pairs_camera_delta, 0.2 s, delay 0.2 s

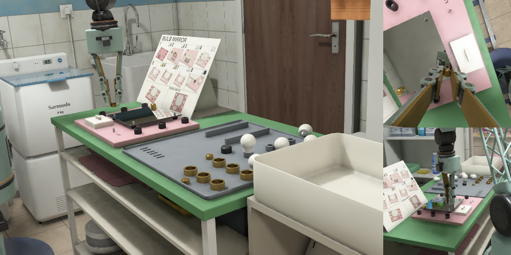R -269 -97 1634, 8 96 25, -100 8 -2, 18. Base. Camera 430, -7 -96 -27

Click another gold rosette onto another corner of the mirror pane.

position x=-2 y=+17 z=+14 rotation rx=+1.1 ry=-0.6 rz=+0.3 grip=-10 | base forward=+0 left=+0 turn_left=+0.0
